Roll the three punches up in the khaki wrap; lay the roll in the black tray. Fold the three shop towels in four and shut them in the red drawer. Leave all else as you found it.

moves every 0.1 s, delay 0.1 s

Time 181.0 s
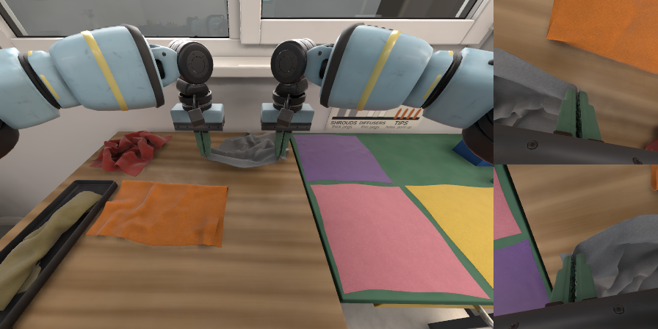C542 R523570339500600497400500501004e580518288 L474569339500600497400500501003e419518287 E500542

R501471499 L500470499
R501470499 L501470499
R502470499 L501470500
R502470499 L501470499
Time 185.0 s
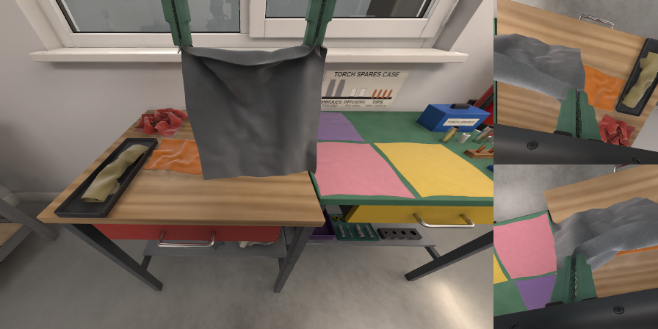C542 R527511331500600500400500501004e568491276 L476510331500600500400500501003e436491275 E500542

hold
hold
hold
hold
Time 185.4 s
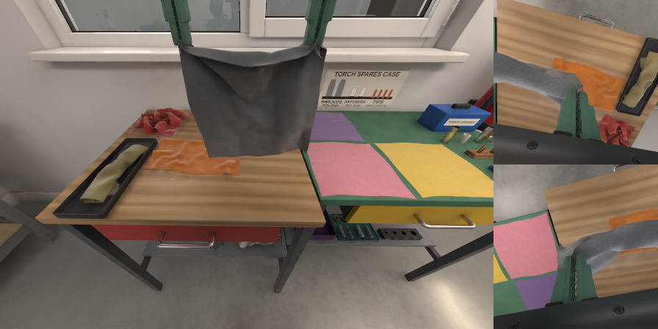C542 R527511331500600500400500501004e568491276 L476510331500600500400500501003e436491275 E500542

hold
hold
hold
hold
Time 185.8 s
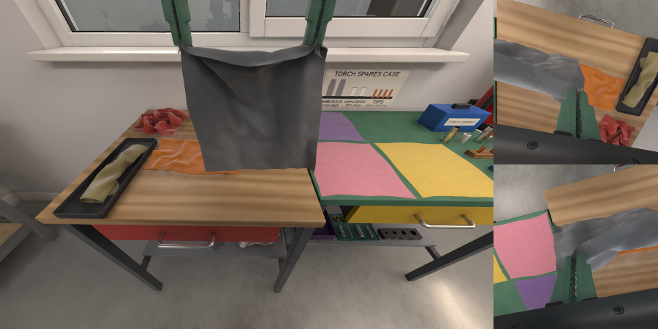C542 R527511331500600500400500501004e568491276 L476510331500600500400500501003e436491275 E500542

hold
hold
hold
hold
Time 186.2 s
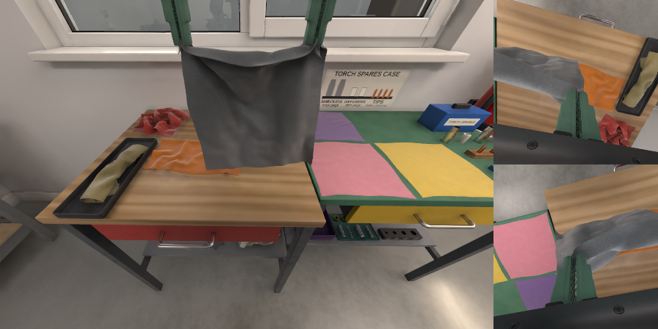C542 R527511331500600500400500501004e568491276 L476510331500600500400500501003e436491275 E500542

hold
hold
hold
hold
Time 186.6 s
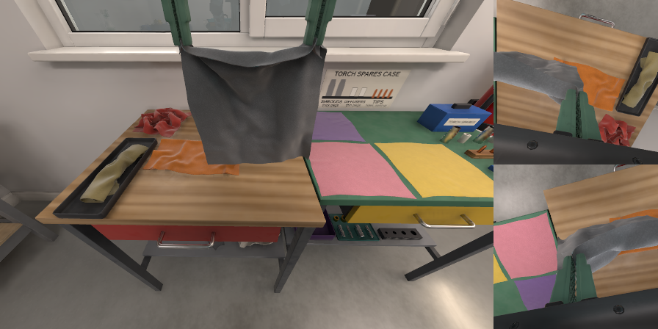C542 R527511331500600500400500501004e568491276 L476510331500600500400500501003e436491275 E500542

hold
hold
hold
hold
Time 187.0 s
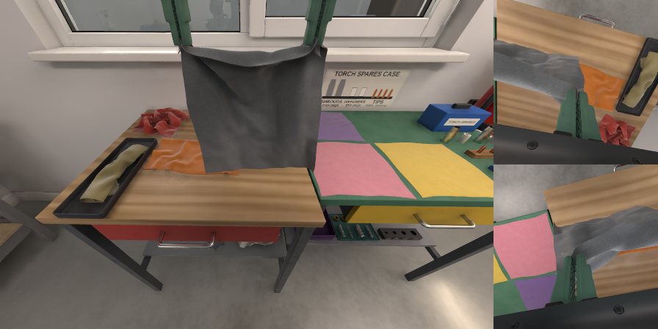C542 R527511331500600500400500501004e568491276 L476510331500600500400500501003e436491275 E500542

hold
hold
hold
hold
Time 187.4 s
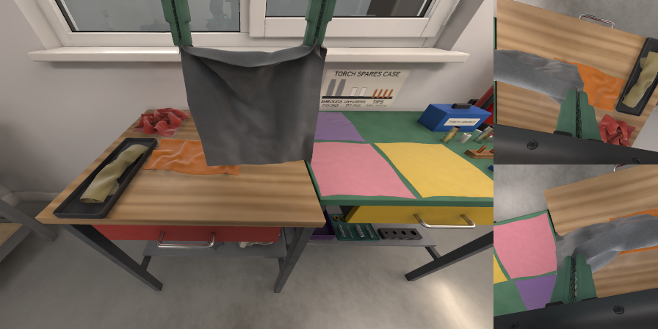C542 R527511331500600500400500501004e568491276 L476510331500600500400500501003e436491275 E500542

hold
hold
hold
hold
